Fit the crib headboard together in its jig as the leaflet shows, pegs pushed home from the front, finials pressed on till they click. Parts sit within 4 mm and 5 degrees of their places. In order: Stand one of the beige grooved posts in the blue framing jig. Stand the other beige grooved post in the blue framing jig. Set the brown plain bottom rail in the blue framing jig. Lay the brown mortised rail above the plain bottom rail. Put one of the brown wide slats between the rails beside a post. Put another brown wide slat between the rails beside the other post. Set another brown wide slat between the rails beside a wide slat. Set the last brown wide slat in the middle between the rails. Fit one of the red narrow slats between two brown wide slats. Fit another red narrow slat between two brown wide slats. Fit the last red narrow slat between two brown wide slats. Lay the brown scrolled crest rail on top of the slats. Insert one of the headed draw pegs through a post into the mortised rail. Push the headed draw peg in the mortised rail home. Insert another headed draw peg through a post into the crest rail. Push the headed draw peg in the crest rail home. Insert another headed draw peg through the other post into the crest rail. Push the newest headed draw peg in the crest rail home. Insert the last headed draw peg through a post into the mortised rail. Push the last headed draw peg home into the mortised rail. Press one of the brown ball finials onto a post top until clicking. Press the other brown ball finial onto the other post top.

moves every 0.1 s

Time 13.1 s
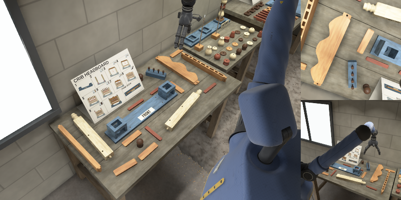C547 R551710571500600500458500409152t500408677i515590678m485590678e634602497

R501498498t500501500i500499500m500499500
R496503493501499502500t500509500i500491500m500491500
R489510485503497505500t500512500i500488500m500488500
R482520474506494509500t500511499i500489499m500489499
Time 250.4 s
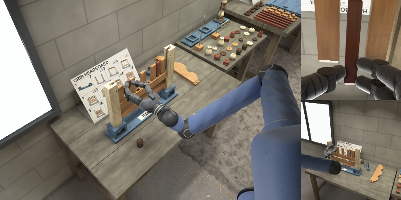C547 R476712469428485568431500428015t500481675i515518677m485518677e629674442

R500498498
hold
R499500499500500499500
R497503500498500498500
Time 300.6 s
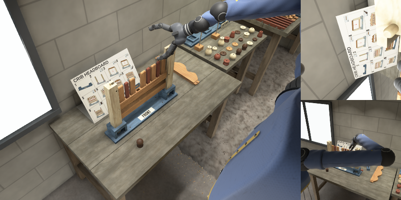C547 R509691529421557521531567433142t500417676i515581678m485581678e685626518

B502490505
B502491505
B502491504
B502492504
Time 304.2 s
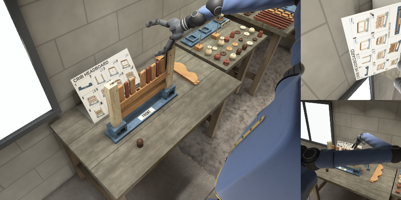C547 R506691538420558517534567434142t500417676i515581678m485581678e682626537

B501495503
B501495503
B501494502
B501494502
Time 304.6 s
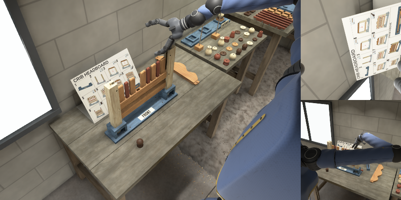C547 R505691539420558517535567434142t500417676i515582678m485581678e682626540

B501495502
B501495502
Ri500501499 B501495502
Ri500502499 B501495503
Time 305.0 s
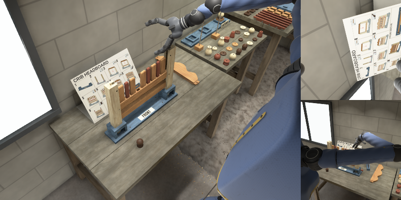C547 R505691541420558516535567434142t500417676i515580679m485581678e681626542

B501496502
B501496502
B501496502
B501496502
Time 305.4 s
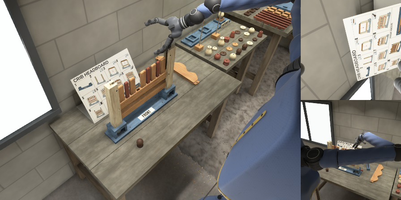C547 R504691541420558516535566434143t500417676i515582678m485581678e681626544

B500497501
B500497501
Ri500498501 B501497501
hold
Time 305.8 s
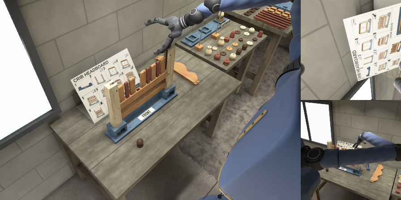C547 R504691541420558516535566433143t500417676i515584677m485581678e680626546

Ri500497501 B500498501
Ri500495501
Ri500495502
Ri500495502 B501499500
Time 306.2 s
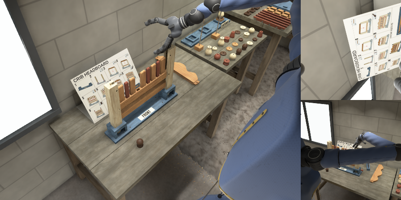C547 R504691542420558516534566433143t500417676i515584677m485581678e680626546

Ri500494502
B500498501
Ri500493503 B501495503
Ri500493503 B502490505
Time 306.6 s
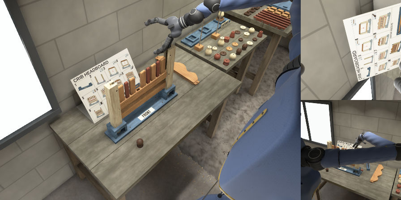C547 R504691542420558516534566433143t500417676i515584677m485581678e680626548

Ri500492503 B503484508
Ri500494502 B505478511
B506472513
B507467515
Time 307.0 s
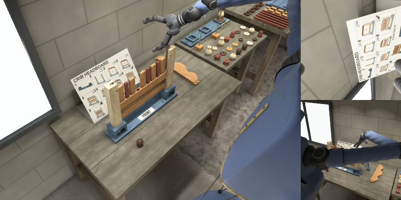C547 R502691548420558514537566434140t500417676i515577680m485581678e678626557

Ri500503499 B508463518
Ri500505498 B509460521
B509457522
B510455523
